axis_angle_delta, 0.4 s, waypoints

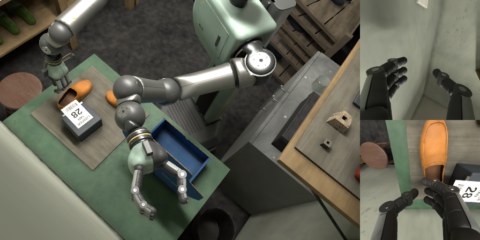R 746 -133 116, 16 9 -98, -48 88 0, 11, tips 0 -12 142, 23 11 146, 0 17 147, -23 14 145. L 621 526 590, 7 99 15, -100 7 -2, 55, tips 0 37 145, 23 -36 147, 0 -36 147, -23 -36 147. Base. Camera 721 557 1197, -32 -29 -90, -88 45 17

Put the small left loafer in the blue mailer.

right position: -0.1 1.0 -0.6; rotation: -0.02 -0.12 0.99 2.9; gripper: 4.5; thumb: 0.0 -2.0 0.2; index: 0.0 1.8 0.1; middle: 0.0 1.4 0.0; ring: 0.0 1.5 0.1
left position: -0.1 0.0 0.0; gripper: 5.5; thumb: 0.0 0.0 0.0; index: 0.0 0.0 0.0; middle: 0.0 0.0 0.0; ring: 0.0 0.0 0.0
